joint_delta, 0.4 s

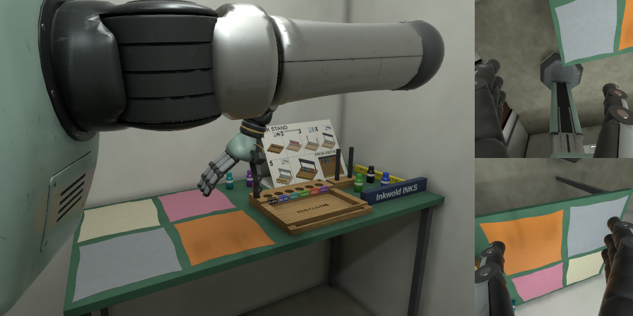R joints 95 75 -94 113 -76 16 23, 461 -327 220, 4 34 -94, -30 90 31, 126, tips 0 -75 145, 23 74 147, 0 74 147, -23 74 147. L joints 144 20 -125 99 -71 47 -110, 510 132 434, 0 0 -100, 0 -100 0, 126, tips 0 76 145, 23 -74 147, 0 -74 147, -23 -74 147. Torso joints 784. Base. Camera -237 -267 490, 96 -10 -26, -12 -99 -3

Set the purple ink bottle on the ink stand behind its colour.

R600489392510475479555500t500500500i500500500m500500500r500500500 L501500500499499501499500
